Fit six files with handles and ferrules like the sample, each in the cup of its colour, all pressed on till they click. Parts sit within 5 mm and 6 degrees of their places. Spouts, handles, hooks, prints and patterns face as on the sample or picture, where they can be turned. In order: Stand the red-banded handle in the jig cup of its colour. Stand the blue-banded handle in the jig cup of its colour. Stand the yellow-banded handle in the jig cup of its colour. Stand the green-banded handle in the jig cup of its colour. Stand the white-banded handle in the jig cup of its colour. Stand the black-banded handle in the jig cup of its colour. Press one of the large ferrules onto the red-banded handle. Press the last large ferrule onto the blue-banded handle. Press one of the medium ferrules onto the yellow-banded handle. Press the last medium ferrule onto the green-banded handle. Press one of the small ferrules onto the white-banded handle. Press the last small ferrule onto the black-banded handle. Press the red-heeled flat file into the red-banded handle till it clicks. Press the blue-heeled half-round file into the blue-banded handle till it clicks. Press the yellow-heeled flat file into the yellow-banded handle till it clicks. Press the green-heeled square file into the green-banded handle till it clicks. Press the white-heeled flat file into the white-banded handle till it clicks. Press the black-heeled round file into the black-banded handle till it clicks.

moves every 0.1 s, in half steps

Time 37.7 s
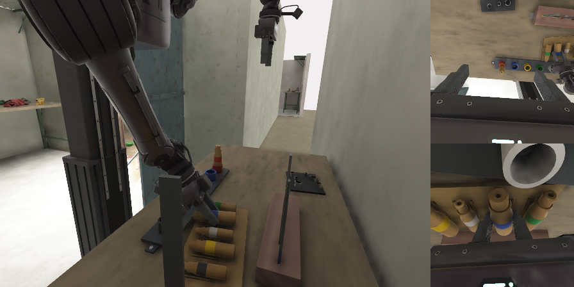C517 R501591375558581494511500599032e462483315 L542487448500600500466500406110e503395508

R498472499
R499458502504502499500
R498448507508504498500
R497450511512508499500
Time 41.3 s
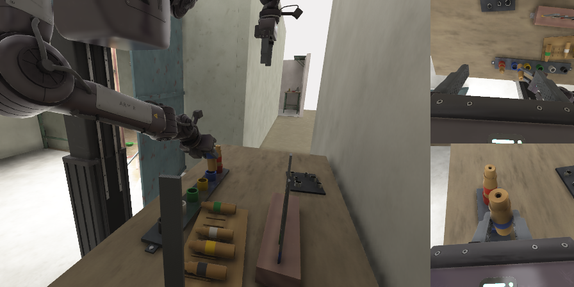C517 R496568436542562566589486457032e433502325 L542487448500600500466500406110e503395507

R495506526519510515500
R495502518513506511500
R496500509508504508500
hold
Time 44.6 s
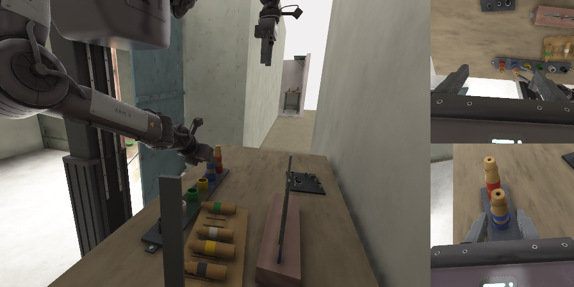C517 R493572434541560569588495452048e431502325 L542487448500600500466500406110e503395507

R494484458483490484495
R500496456480488481500
R502502454475486478500
R501504452473486478500
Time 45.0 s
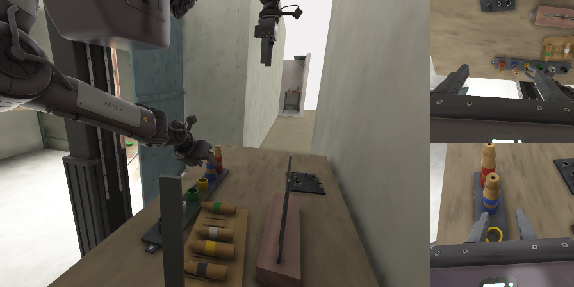C517 R494571424544565562589474463043e431499318 L542487448500600500466500406110e503395507

R503504451473486478500
R502506454474486480500
R501506452474486480500
R501504452474484480500
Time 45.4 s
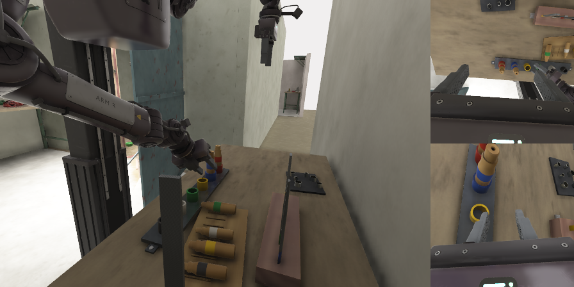C517 R494573414548570553587455480043e431495313 L542487448500600500466500406110e503395507

R503504451472484481500
R503504453472484483500
R501506452473484485500
R503504451473484485500
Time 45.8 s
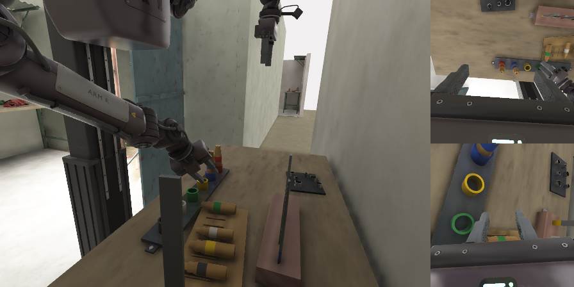C517 R495574403551574544582442502043e432492308 L542487448500600500466500406110e503395507

R502504454471482485500
R502504454471482485500e514482482
R501504452471482485500
R503504451470484488500
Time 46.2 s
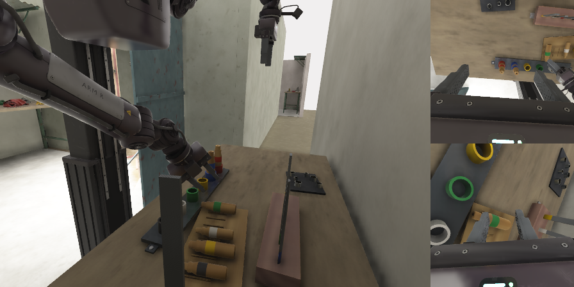C517 R496575393554577534573437527043e434488303 L542487448500600500466500406110e503395507

R501504452470482490500
R501504452470482490500
R501504452470482490500
R501504452470482490500
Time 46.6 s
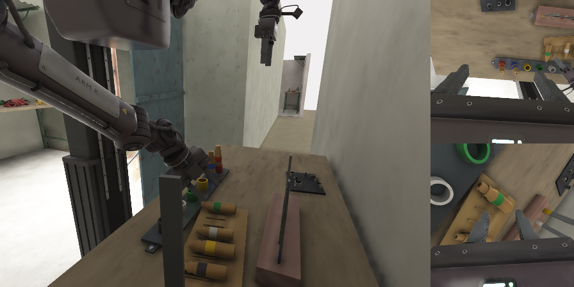C517 R497576383555579525564440548043e435484300 L542487448500600500466500406110e503395507

R501504452471480492500
R502504454471480494500
R501504452469482494500
R501502452469482494500
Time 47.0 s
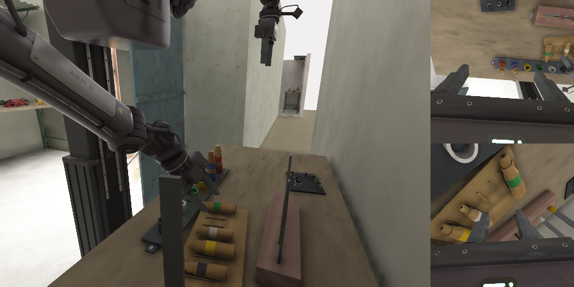C517 R498577371557581513551452572043e436481298 L542487448500600500466500406110e503395507

R502502454470480496500e516482491
R502502454470480496500
R501504452468480497500
R501504452468482499500
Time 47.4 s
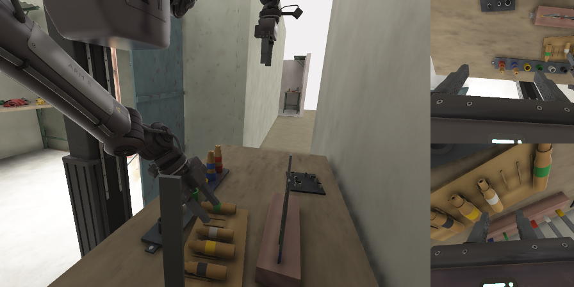C517 R499578361558582503537471588043e439477296 L542487448500600500466500406110e503395507

R501504452468482499500
R500504450469480500500
R500502454471482502500
R499502461475484501500
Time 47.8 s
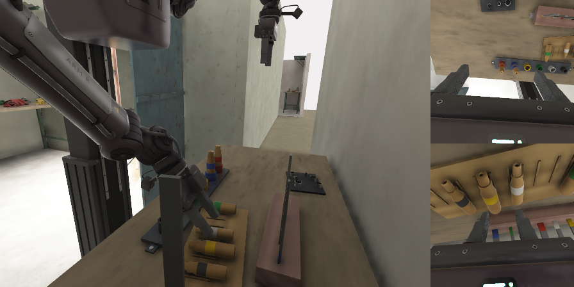C517 R499578352558581494526489596043e441474294 L542487448500600500466500406110e503395507

R498502471482488501500
R499500482488492501500
R499500490492496500500
hold
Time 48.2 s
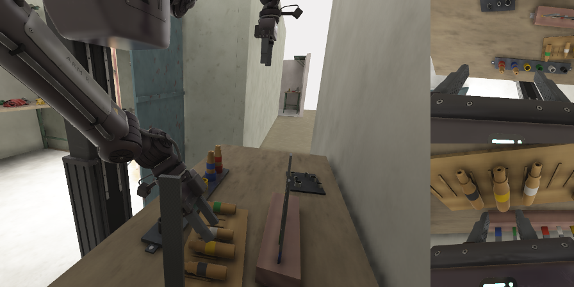C517 R499579347558581489519500598043e442473294 L542487448500600500466500406110e503395508

hold
R498498501
hold
R498498501
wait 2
R499510502
R499522502
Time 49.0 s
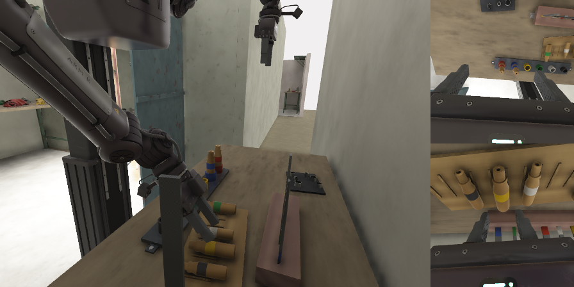C517 R499580347558581489519500598043e443474294 L542487448500600500466500406110e503395508

R496530501
R497536503
R496534501
R498526501
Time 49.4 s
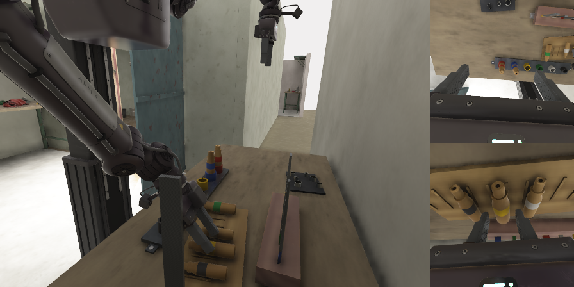C517 R499586348558581489519500598043e444478298 L542487448500600500466500406110e503395508

R498520501
R498516501
R498510499
R498504499
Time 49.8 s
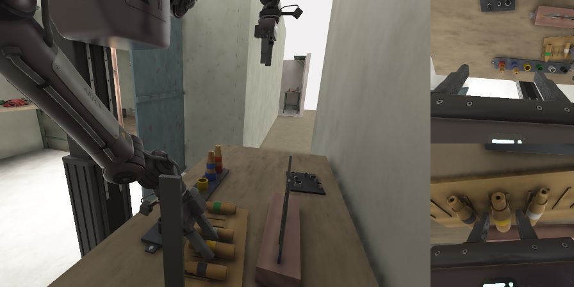C517 R499591348558581489519500598043e444480300 L542487448500600500466500406110e503395508

R498502501
hold
hold
R498498499500498500460
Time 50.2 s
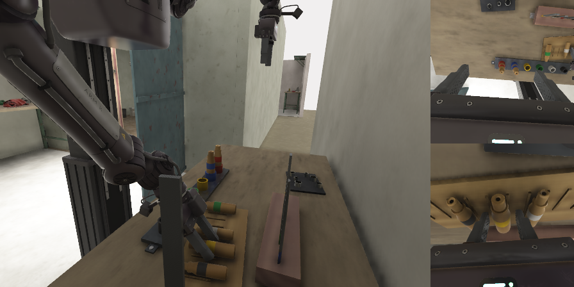C517 R499591348558581489519500598043e444480300 L542487448500600500466500406110e503395508

R498498499500498500460
R498500499500500500460
R498500501
R498498501500500500469
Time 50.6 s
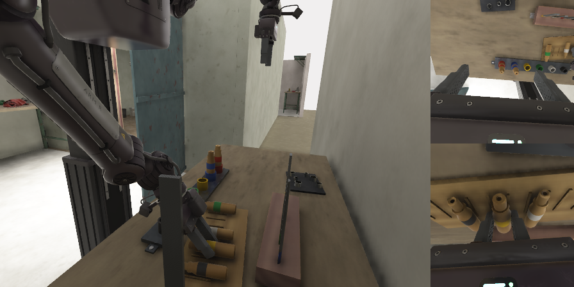C517 R499591348558581489518500598027e444480300 L542487448500600500466500406110e503395508

hold
hold
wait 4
R498486499
R498472501502500499500
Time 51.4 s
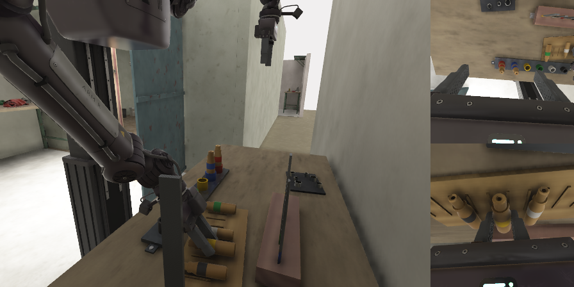C517 R499589348558581489518500598027e444479299 L542487448500600500466500406110e503395508

R497456505504502499500
R496446509508506498500
R497448518514510498500e490476478
R497458526522514498500
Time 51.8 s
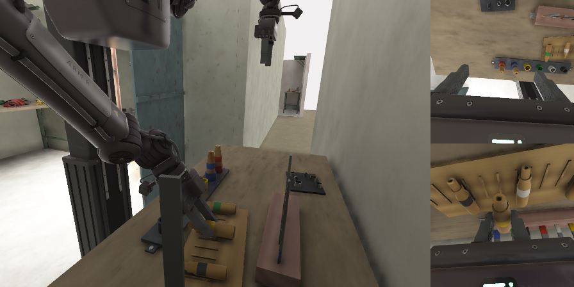C517 R499580350558581492522494597027e442474294 L542487448500600500466500406110e503395508

R497468532529518498500
R493474535531520500500
R492474538531520500500
R492474540534520501500
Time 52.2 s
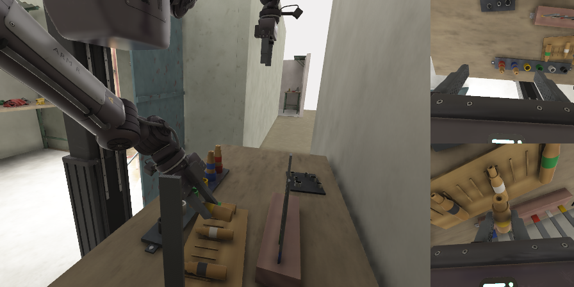C517 R498573359558582503538469587027e437473292 L542487448500600500466500406110e503395508

R494476537532520501500
R494476537532520503500
R492478538532520503500
R492480540533520505500
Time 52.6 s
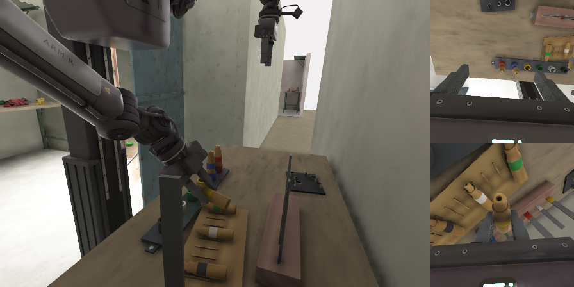C517 R497568367557581515552451570027e434473292 L542487448500600500466500406110e503395507

R493482541531520506500
R493484541531520506500
R492488544533520507500
R494492543531520508500
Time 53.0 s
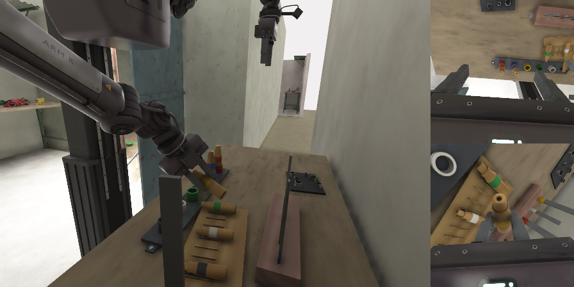C517 R496565375556579524563441550027e431475292 L542487448500600500466500406110e503395507

R492496544532518510500e505512509
R492496544532518510500
R492498544530518512500
R492498544530520512500
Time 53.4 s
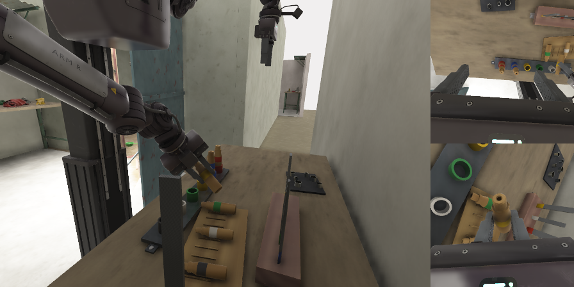C517 R495565386553576536575437522027e431478295 L542487448500600500466500406110e503395507

R492498544531520514500
R490498544529518515500
R492498544529516515500
R492500544530516517500
